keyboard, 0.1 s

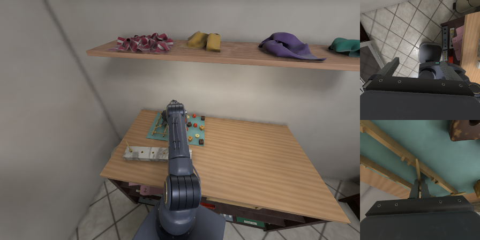R -146 741 727, -47 88 -4, 52 24 -82, 5. L -466 291 -131, 0 100 0, 44 0 90, 110. Base. Head -64 43. Camera 1576, 0 69 73, 100 0 0

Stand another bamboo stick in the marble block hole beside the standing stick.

R> a2 r11 s4 x5
